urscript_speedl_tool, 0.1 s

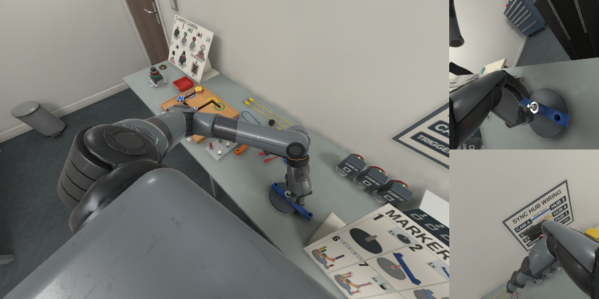R 489 136 114, -17 45 88, 98 12 13, 96, tips 17 -13 122, 29 106 123, 6 107 125, -18 107 121. L 245 548 167, 21 98 1, -8 1 100, 34, tips 17 -21 124, 26 -72 125, 6 -72 125, -13 -40 64. Base. Head 37 57. Camera 636, 0 84 54, 100 0 0

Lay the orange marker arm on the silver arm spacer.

speedl(in_tool([0.000, 0.000, 0.000, 0.00, 0.00, 0.00]), a=5) # right
rq_move(0) # right
set_thumb([0.000, 0.000, 0.000]) # right
set_index([0.000, 0.000, 0.000]) # right
set_middle([0.000, 0.000, 0.000]) # right
set_ring([0.000, 0.000, 0.000]) # right
speedl(in_tool([-0.015, 0.009, -0.058, -0.12, 0.00, -0.70]), a=5) # left
rq_move(164) # left
set_thumb([0.000, 0.000, 0.000]) # left
set_index([-0.003, -0.002, -0.010]) # left
set_middle([0.000, 0.000, 0.000]) # left
set_ring([0.000, 0.000, 0.000]) # left
set_base([0.000, 0.000, 0.00])
set_head([0.00, 0.00])
